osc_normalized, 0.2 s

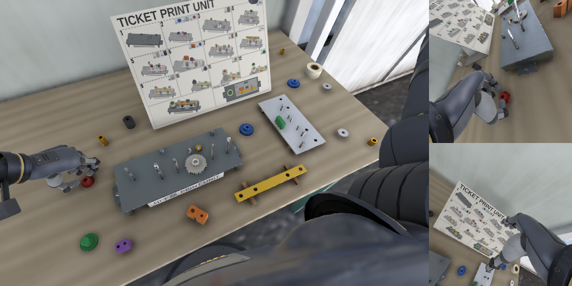R 511 -250 1210, 0 0 -100, 100 0 0, 96, tips 15 -12 123, 21 106 124, 4 106 125, -13 107 122, -28 104 102. L 452 186 866, 0 0 -100, -39 92 0, 10, tips 17 -29 106, 18 -65 108, 6 -43 74, -10 -40 66, -21 -39 59. Base. Head -25 57. Camera 125 -29 1369, 49 -23 -84, -42 -91 0

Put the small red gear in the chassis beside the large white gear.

[0.000, 0.000, 0.000, 0.000, 0.000, 0.000, -1.00, 0.000, 0.000, 0.000, 0.000, 0.000, 0.000, 0.000, 0.000, 0.000, 0.000, 0.000, 0.000, 0.000, 0.000, 0.000, -0.005, 0.001, -0.037, 0.000, 0.003, 0.106, 0.79, 0.000, 0.000, 0.000, 0.000, 0.000, 0.000, 0.000, 0.000, 0.000, 0.000, 0.000, 0.000, 0.000, 0.000, 0.000, 0.000, 0.000, 0.000, 0.000, 0.000]
